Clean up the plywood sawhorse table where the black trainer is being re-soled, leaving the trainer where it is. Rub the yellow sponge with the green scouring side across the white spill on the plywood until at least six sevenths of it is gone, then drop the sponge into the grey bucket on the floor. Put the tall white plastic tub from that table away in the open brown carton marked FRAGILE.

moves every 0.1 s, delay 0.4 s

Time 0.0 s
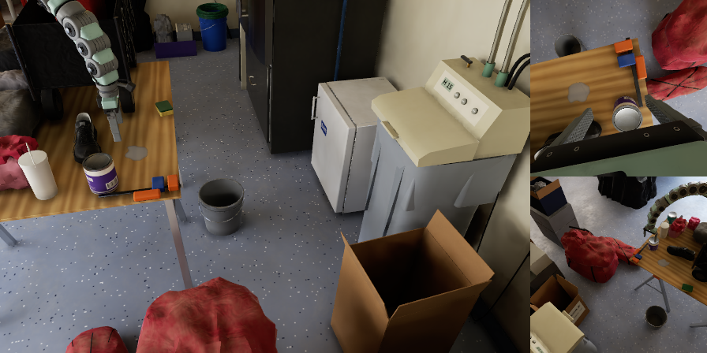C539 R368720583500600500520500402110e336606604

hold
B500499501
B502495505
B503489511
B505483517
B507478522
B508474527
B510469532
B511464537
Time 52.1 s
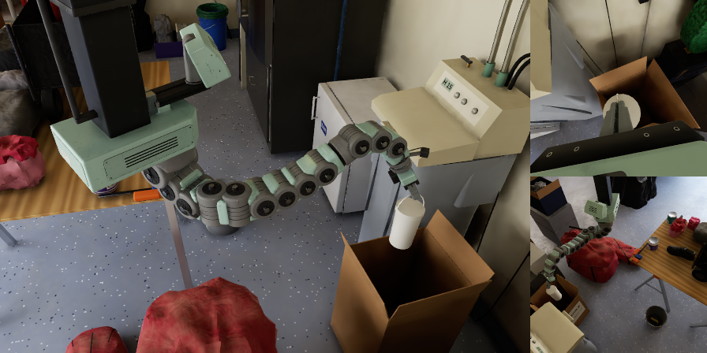C539 R627740519550586506511500401004e540691496

R502514505500499500500
R503526509
R504537511500498501500
R504547511501498501500
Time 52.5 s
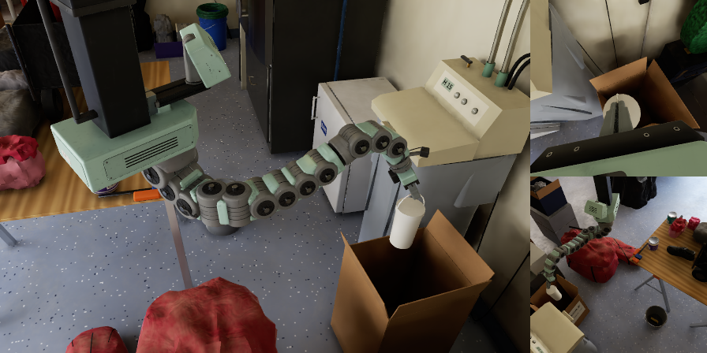C539 R627740519550586506511500401004e540692496

R502553507502499501500
R500557502503500501500e499529497
R498559500
R499558500502500502500
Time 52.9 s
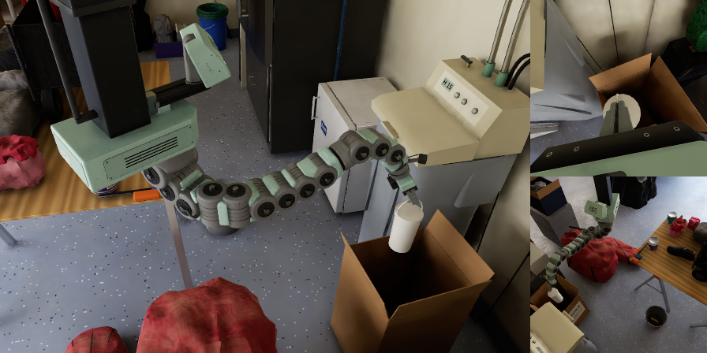C539 R629753523550586507514500401004e541700498

R498561501503500503500
R499558500503500502500
R499558500502500501500
R498558500502500501500
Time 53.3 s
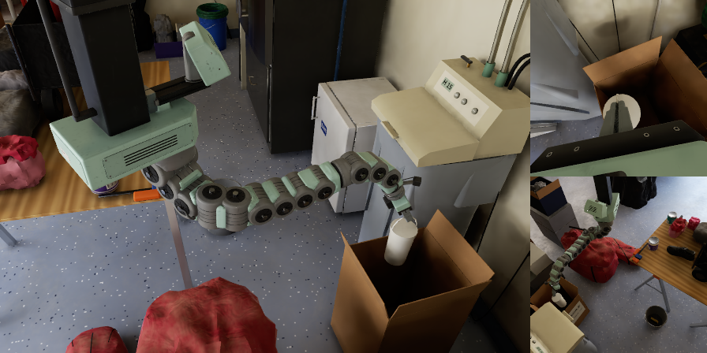C539 R630778524550586510514503401004e541713497

R498554501502500502500
R499545500
R501536501501500500500
R500533500
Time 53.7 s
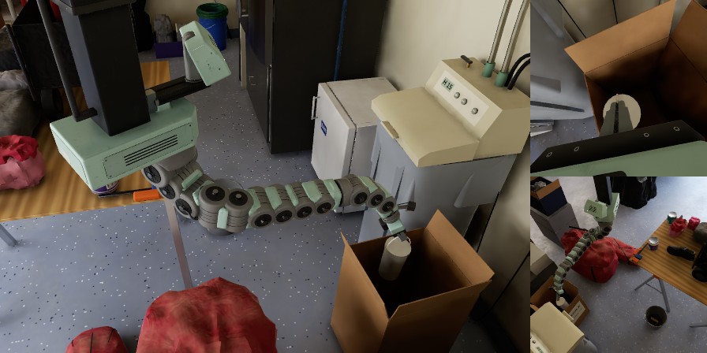C539 R630804524549586514514508401004e542728498

R499531499
R501522500
R502515501
R501509499
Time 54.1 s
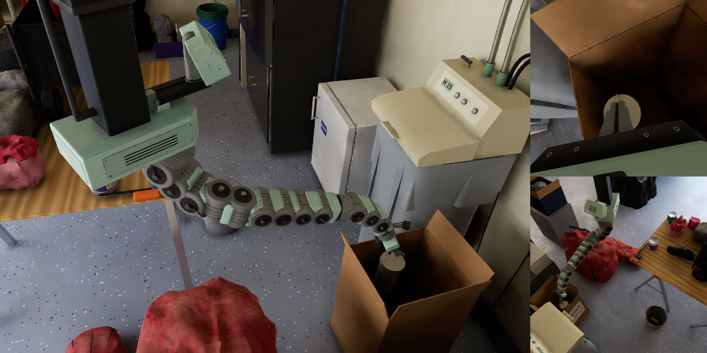C539 R629823525548586516514510402004e544740501

hold
hold
hold
hold
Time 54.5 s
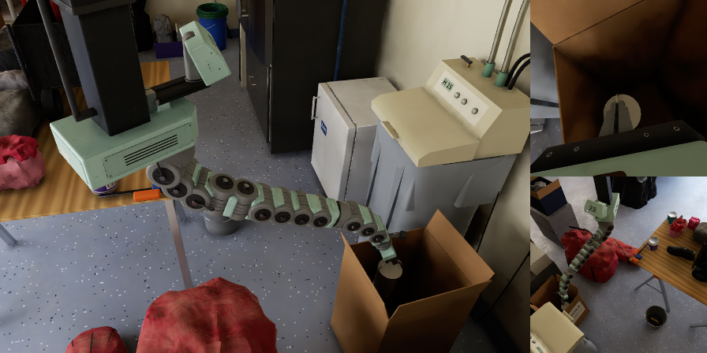C539 R629832524548586516514511402004e544744506

hold
R501500500500500501526
Re499502504
R501499500500500500500e499503503
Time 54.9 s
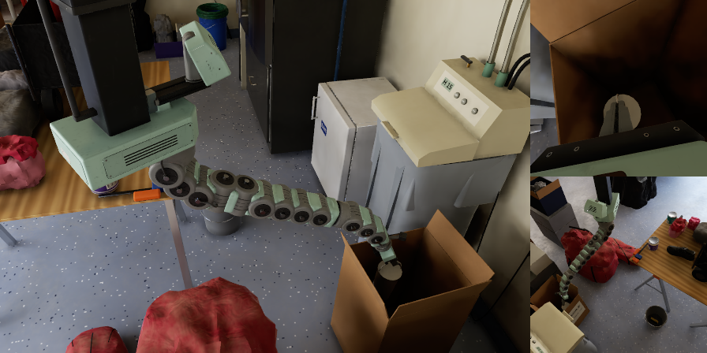C539 R629832524548586516514510401004e544744506

hold
hold
hold
hold
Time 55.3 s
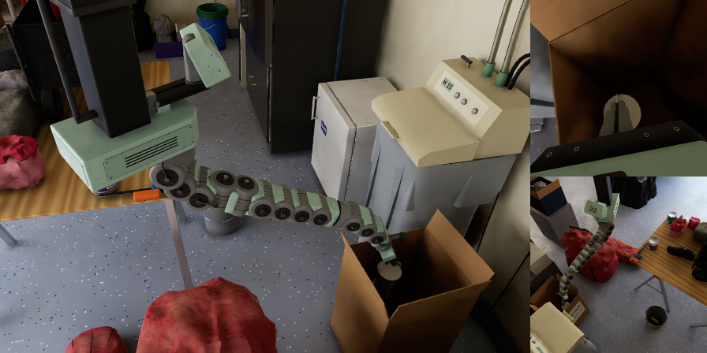C539 R629832524547587516514510402011e544745507

hold
hold
R501496501
R501490501500500500505
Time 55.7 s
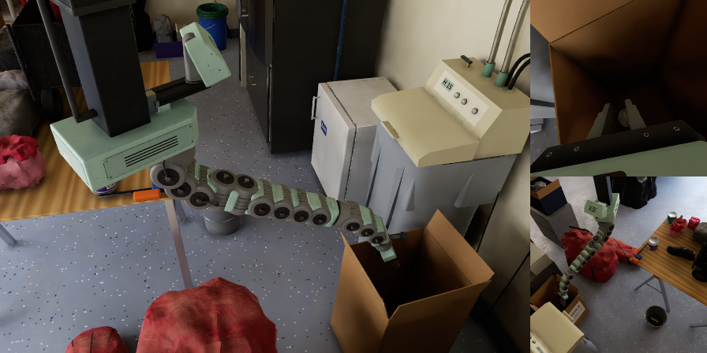C539 R629832524547587516514510401030e544745507

R501479500
R499468500500500500510
R499456500
R499448501500500500518
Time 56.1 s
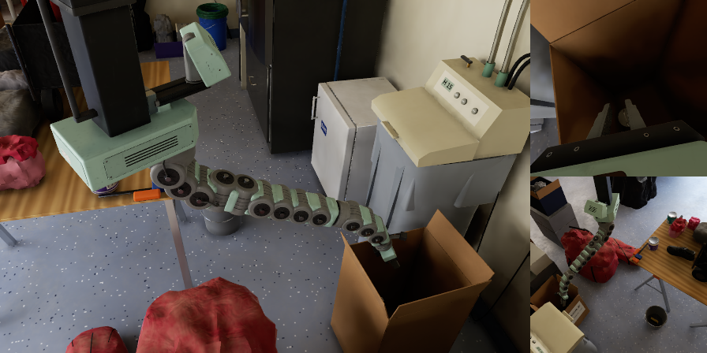C539 R629832524547587516514510401030e544745507

R496445500498500505500
R492445499496500510526
R490442498494499513500
R486445497493499515521
